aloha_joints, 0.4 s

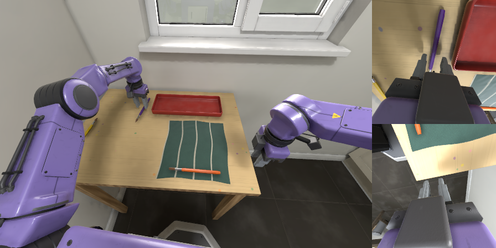R joints 153 50 38 130 96 85 120, 379 -202 105, 0 0 -100, 100 4 0, 24. L joints 115 13 11 46 8 -84 19, 665 321 39, 0 0 -100, -6 -100 0, 37. Torso joints 621. Base. Camera 128 10 535, 66 9 -75, 13 -99 0
[2.011, 0.224, 0.193, 0.795, 0.133, -1.462, 0.339, 0.39, 2.677, 0.877, 0.661, 2.266, 1.670, 1.489, 2.092, 0.25, 0.621, 0.000, 0.000, 0.000]

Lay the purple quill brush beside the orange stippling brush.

[1.976, 0.223, 0.190, 0.798, 0.119, -1.412, 0.309, 0.39, 2.676, 0.877, 0.661, 2.266, 1.670, 1.488, 2.093, 0.25, 0.621, 0.000, 0.000, 0.000]
